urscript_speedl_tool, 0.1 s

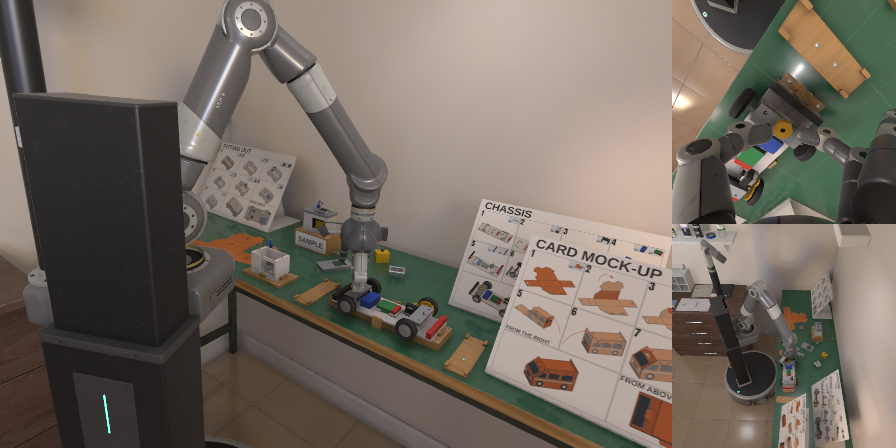R 83 475 929, 0 100 0, -3 0 100, 27, tips 0 -27 158, 30 125 157, 0 24 160, -30 123 158. Base. Camera 539, 2 33 95, 100 -7 0

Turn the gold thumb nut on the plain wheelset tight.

speedl(in_tool([0.000, 0.000, 0.000, 0.00, 0.00, 0.00]), a=5)
rq_move(218)
set_thumb([0.000, 0.044, 0.002])
set_index([0.000, 0.000, 0.000])
set_middle([0.000, -0.041, 0.001])
set_ring([0.000, 0.000, 0.000])
set_base([0.000, 0.000, 0.00])
